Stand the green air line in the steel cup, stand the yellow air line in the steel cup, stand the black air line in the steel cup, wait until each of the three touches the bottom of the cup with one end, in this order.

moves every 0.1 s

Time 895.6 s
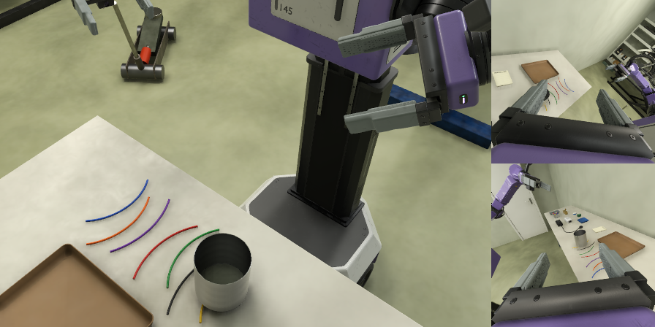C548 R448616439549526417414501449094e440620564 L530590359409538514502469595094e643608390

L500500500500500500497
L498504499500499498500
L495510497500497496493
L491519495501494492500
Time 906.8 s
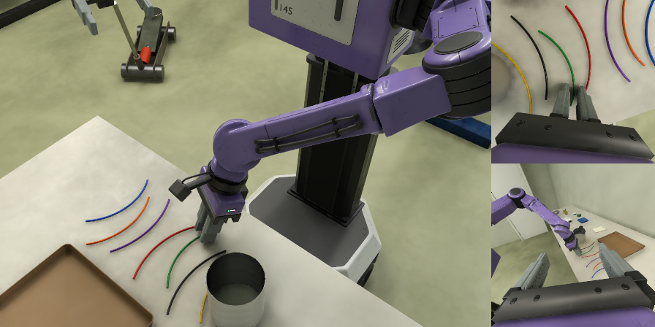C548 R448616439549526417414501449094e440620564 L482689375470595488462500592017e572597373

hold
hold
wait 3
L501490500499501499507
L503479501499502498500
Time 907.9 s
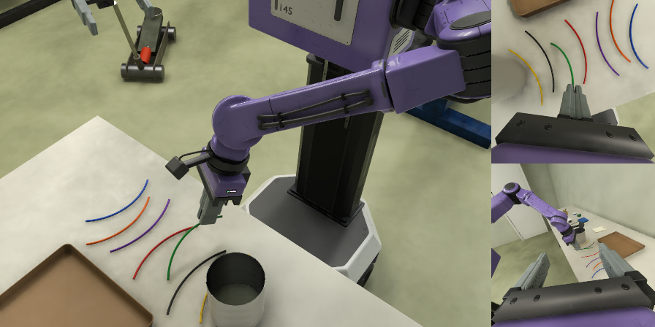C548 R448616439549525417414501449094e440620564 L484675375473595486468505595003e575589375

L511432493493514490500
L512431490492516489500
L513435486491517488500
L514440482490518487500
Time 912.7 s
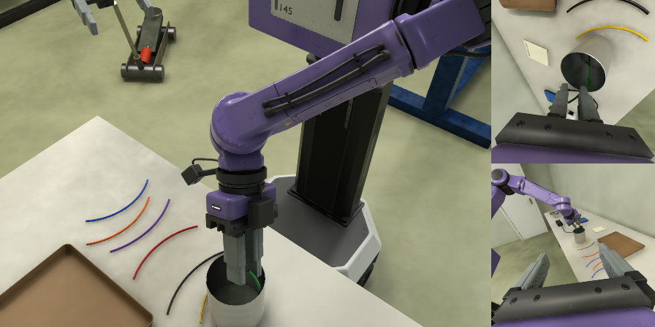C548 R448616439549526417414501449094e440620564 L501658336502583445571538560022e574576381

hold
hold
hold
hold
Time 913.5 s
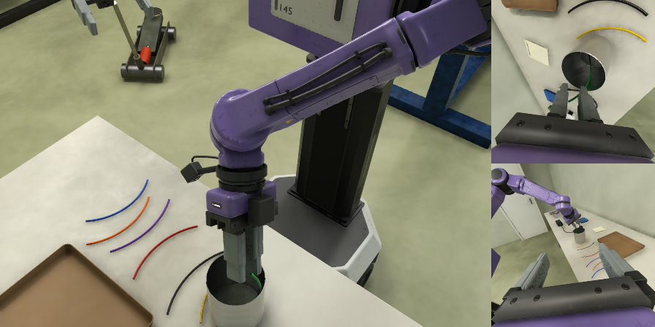C548 R448616438549526417414501449094e440620564 L501656336502584445569539561022e575575381

L502463513506490509500
L504465517507487512500
L504470519508484514500
L505478520509483514500
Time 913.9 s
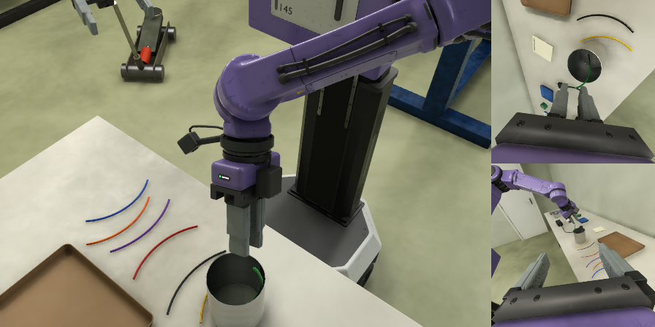C548 R448616439549525417414501449094e440620564 L502646341498587451556542572022e581571382

L505484520509483515500
L505491521510483515500
L505496521509483515500
L504501521510482515500
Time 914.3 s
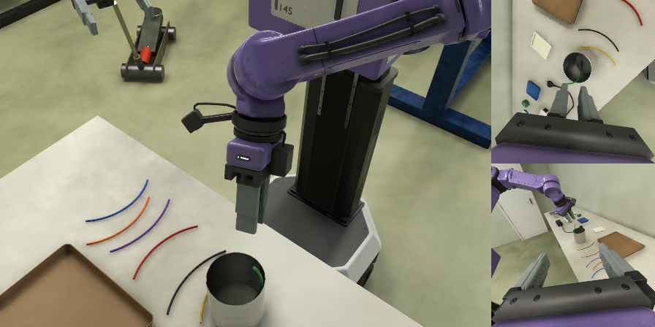C548 R448616439549525417414501449094e440620564 L503642348492591459534541584022e588571382

L504504520509482515500
L503508519509483515500
L503510519509483515500
L502513519510483515500
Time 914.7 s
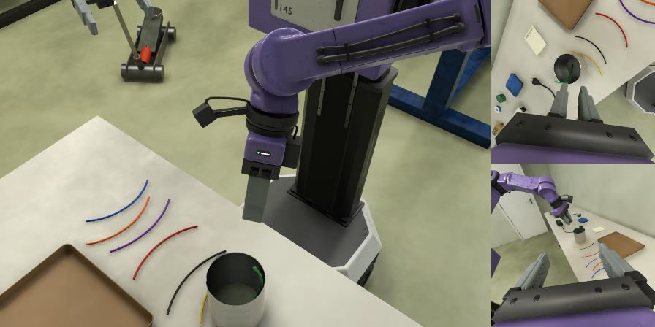C548 R448616439549526417414501449094e440620564 L504643354484593466511536593022e595574380

L501516519510483515500
L500520519510483515500
L499522519509483515500
L498526517509483515500
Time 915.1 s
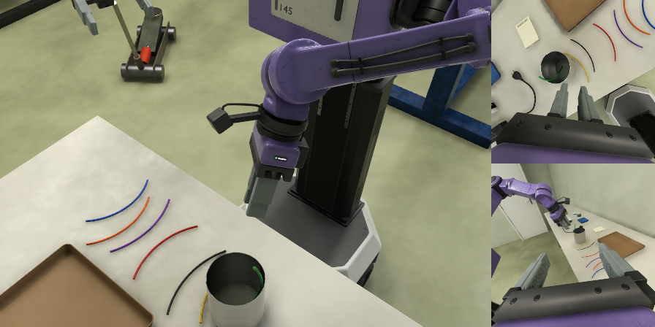C548 R448616439549526417414501449094e440620564 L504649360474592472488526596022e600579377

L497531516509483515500
L495538514509483515500
L493545511509483515500
L491553506508484514500
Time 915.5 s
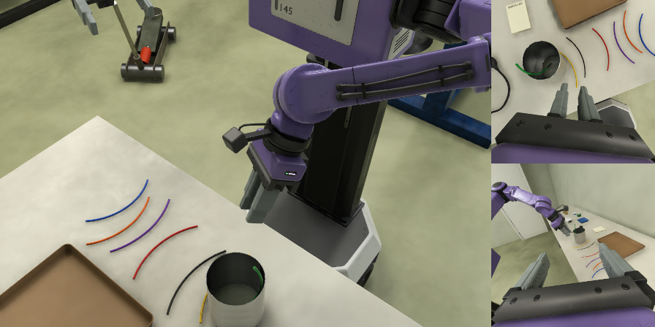C548 R448616439549526417414501449094e440620564 L503660364465590474466513593022e602586375

L489558501507486513500
L489556496506490510500
L489550493504493507500
L492538493502496504500
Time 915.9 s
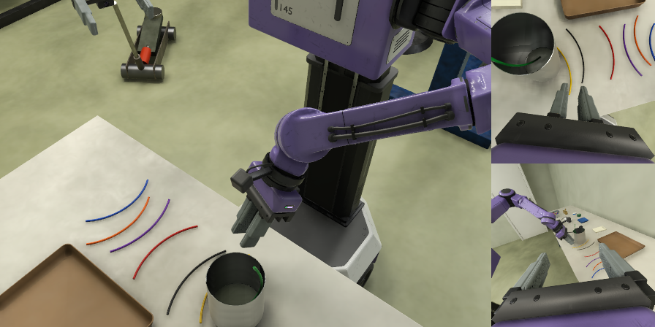C548 R448616438549526417414501449094e440620564 L499677364458587476453502588022e599595371

L494527494501498503500
L497515496
hold
hold
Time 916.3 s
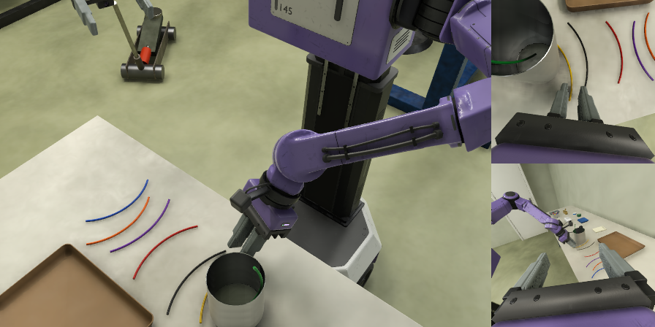C548 R448616439549526417414501449094e440620564 L498684362456587476452500588022e597599370

hold
hold
L500504499
L500508499
L500511500
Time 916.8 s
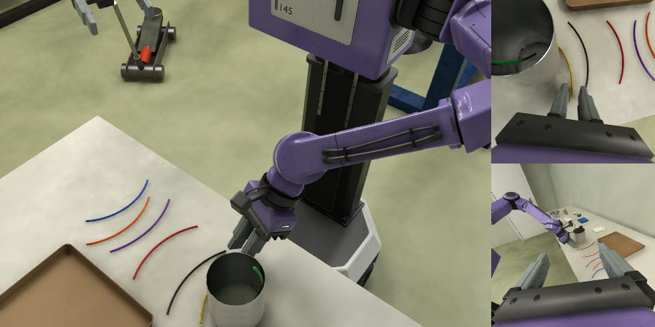C548 R448616439549526417414501449094e440620564 L498685362456586476452500588022e597599370

L500510500
L500508500
hold
L500502500
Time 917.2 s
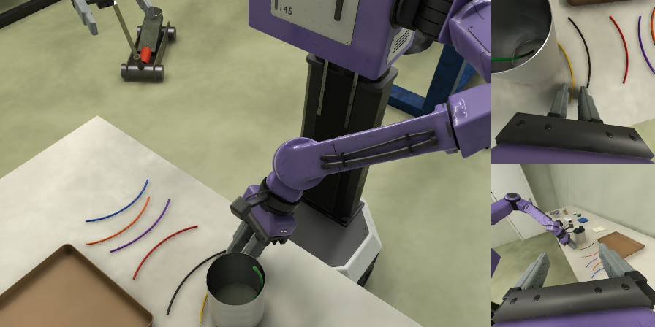C548 R448616439549526417414501449094e440620564 L498688362456586476452500588022e596601370

hold
hold
L500501500500500500478
hold
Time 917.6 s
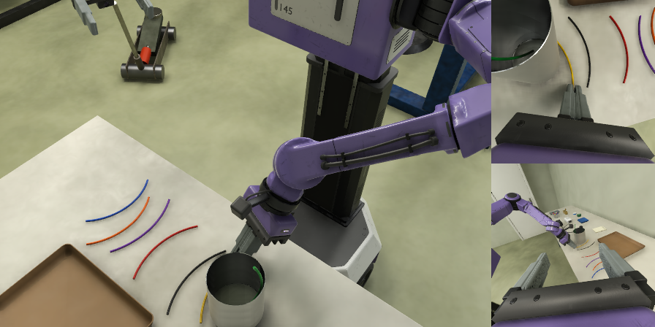C548 R448616439549526417414501449094e440620564 L498688362456586476452500588002e596601370

hold
hold
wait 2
L500491501500501499507
L501479501499502498500
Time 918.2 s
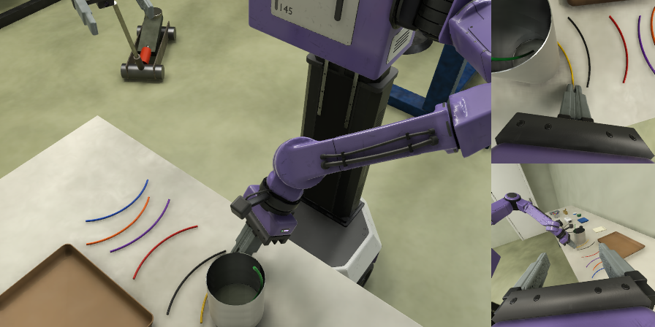C548 R448616438549526417414501449094e440620564 L498687362456587476452500588003e596601370

L502463501498504497507
L504451502497506496500
L505440502496508494500
L505433501496510492500
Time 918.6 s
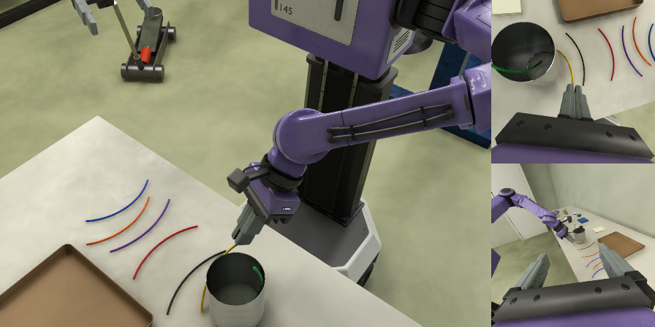C548 R448616439549525417414501449094e440620564 L499672363458587475458505591003e599593372

L505429499495512491500
L505428498494514489500
L505430496493516488500
L505434494492518486500
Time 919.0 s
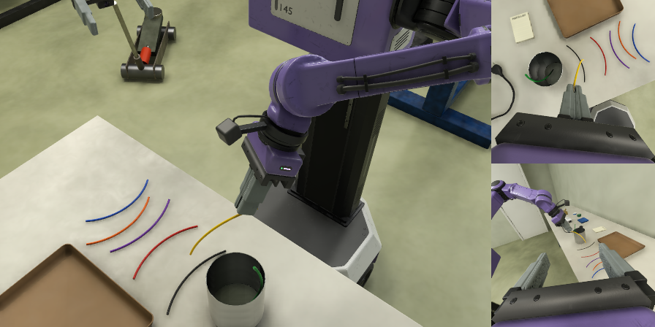C548 R448616439549525417414501449094e440620564 L501650362465590475473516595003e602583376

L504442491492519486500
L503450489491520486500
L503459487491520486500
L503466486491520486500
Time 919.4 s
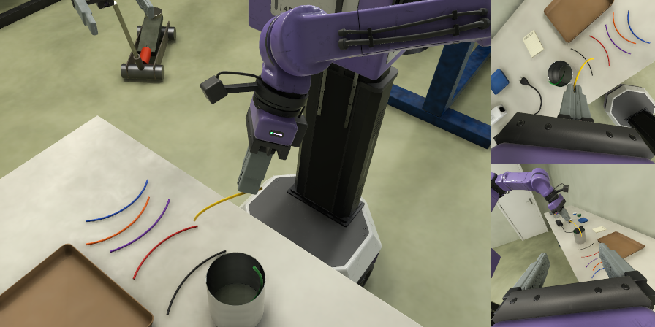C548 R448616439549526417414501449094e440620564 L502634358473592473497527596003e600575380

L502472486491519485500
L502476485491519485500
L501480484491519486500
L501483483491520486500
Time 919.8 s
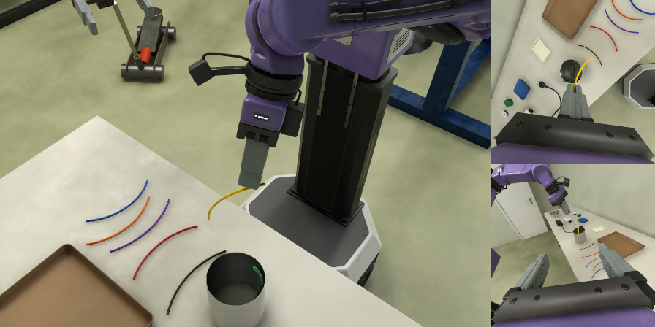C548 R448616439549526417414501449094e440620564 L502627353481593469522535591003e596570383

L502485483491520486500
L502487482491520486500
L502489482490519486500
L501491482491519486500
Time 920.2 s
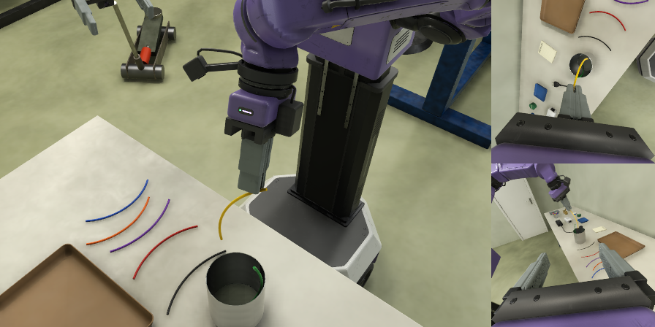C548 R448616439549526417414501449094e440620564 L503623348488592463547538580003e592567385

L501495482491519486500
L501499483491519486500
L501505484492517488500
L501511486493514490500
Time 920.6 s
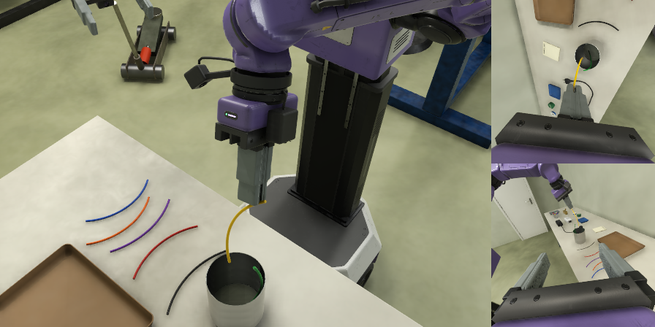C548 R448616439549526417414501449094e440620564 L503623342493590456567537565003e588565386

L500515490495510493500
L500517494
L500513497499503498500
hold
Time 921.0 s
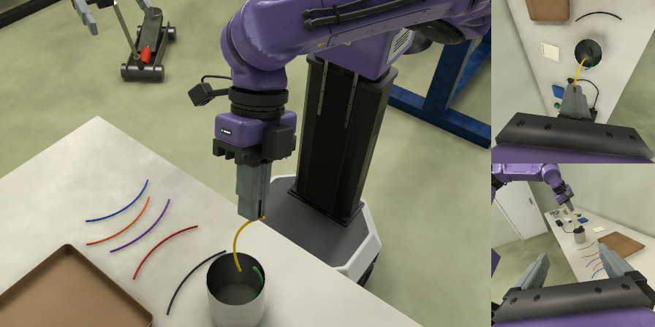C548 R448616438549526417414501449094e440620564 L503627340495588454573535559003e587566385

hold
hold
hold
hold
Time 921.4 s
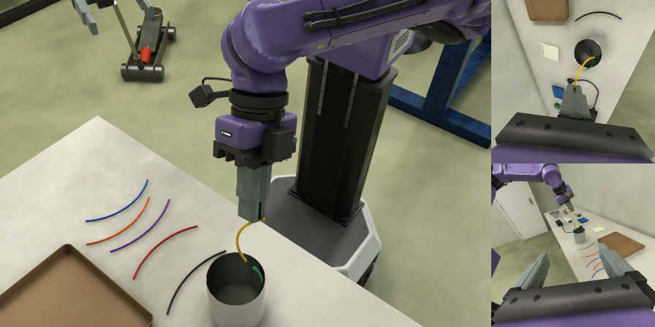C548 R448616439549526417414501449094e440620564 L503628340495588454573535559003e587567385

hold
hold
hold
hold
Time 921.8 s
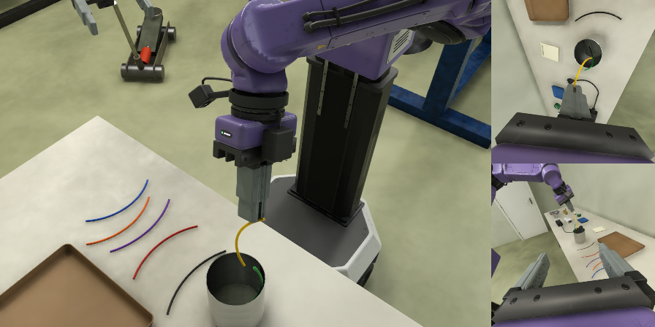C548 R448616439549526417414501449094e440620564 L503628340495588454573535559003e587567385

hold
hold
hold
hold
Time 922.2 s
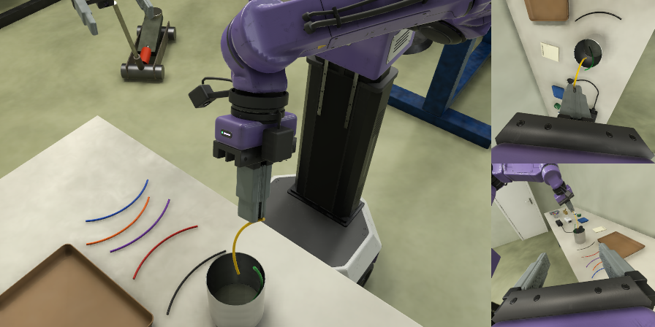C548 R448616439549526417414501449094e440620564 L503628340495588454573535559003e587567385

hold
hold
hold
hold
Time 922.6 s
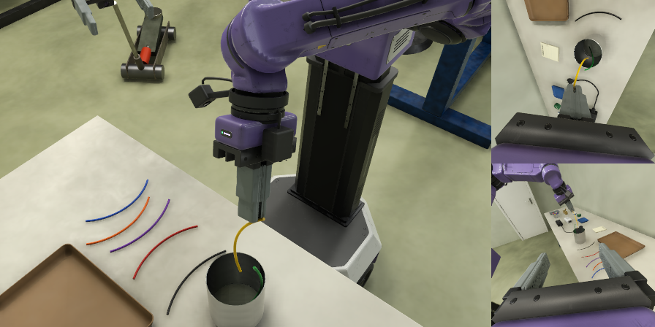C548 R448616439549526417414501449094e440620564 L503628340495588454573535559003e587567385

hold
hold
hold
hold
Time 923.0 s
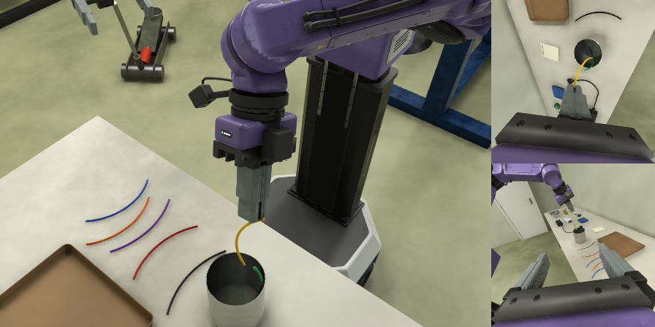C548 R448616439549526417414501449094e440620564 L503628340495588454573535559003e587567385

L493501498
L487505496
L484518496
L487533497
